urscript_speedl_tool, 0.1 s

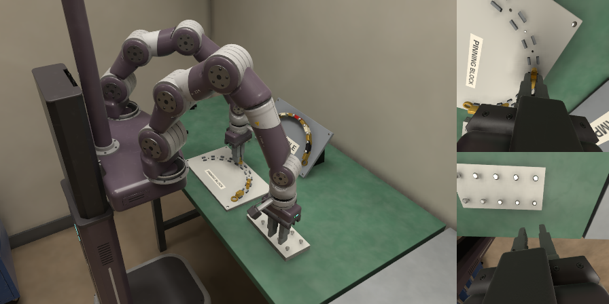R 137 801 727, 0 100 0, 70 0 -72, 26. L 40 861 1160, 0 100 0, 68 0 73, 11. Base. Camera 1753, 0 59 81, 100 -1 0

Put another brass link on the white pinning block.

speedl(in_tool([0.000, 0.000, 0.000, 0.00, 0.00, 0.00]), a=5) # right
rq_move(186) # right
speedl(in_tool([-0.002, 0.001, 0.021, 0.00, 0.00, 0.00]), a=5) # left
rq_move(254) # left
set_base([0.000, 0.000, 0.00])
